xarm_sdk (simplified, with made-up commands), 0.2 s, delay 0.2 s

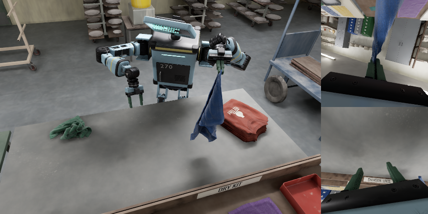R 533 -184 1061, 39 18 -90, -68 72 -15, 68. L 660 276 1454, 96 8 -26, -9 100 0, 3. Base. Camera 1585 131 2004, -74 -11 -66, -17 99 3
right.set_servo_cartesian([533.3, -184.5, 1061.3, -170.7, 23.9, -133.0])
right.set_gripper_position(523)
left.set_servo_cartesian([659.9, 276.3, 1454.3, 179.3, 75.2, -175.7])
left.set_gripper_position(21)
base.move(0.0, 0.0, 0.0)

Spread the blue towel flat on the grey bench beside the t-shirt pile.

right.set_servo_cartesian([533.5, -184.6, 1061.1, -170.7, 23.9, -133.0])
left.set_servo_cartesian([659.8, 276.2, 1454.5, 179.3, 75.2, -175.9])
left.set_gripper_position(3)
base.move(-0.1, 0.2, 0.0)
